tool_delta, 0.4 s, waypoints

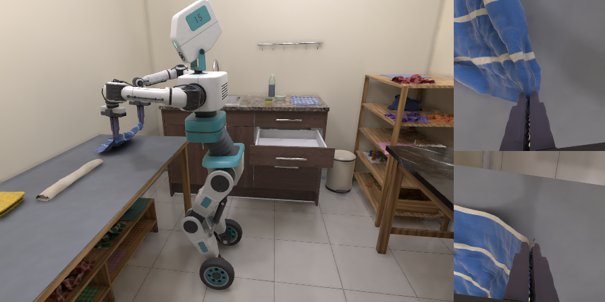R -578 440 1758, -6 100 1, 98 6 -17, 3. L -630 439 1452, -6 100 1, 95 6 -31, 3. Base. Camera 1351, -1 35 94, 100 2 0

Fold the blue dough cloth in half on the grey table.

R486520429503500500503 L483523430503499490503 B500500500
